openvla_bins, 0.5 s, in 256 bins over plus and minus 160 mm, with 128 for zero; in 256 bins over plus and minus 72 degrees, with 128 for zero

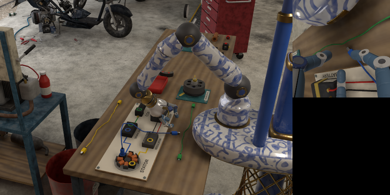R 120 105 1622, 62 55 56, -72 68 13, 41, tips 0 -28 146, 25 14 147, -25 15 147. Base. Camera 1857, 0 -86 -51

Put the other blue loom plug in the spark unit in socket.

128 144 137 128 128 128 74 128 128 128 128 128 128 128 128 128 128 128 128
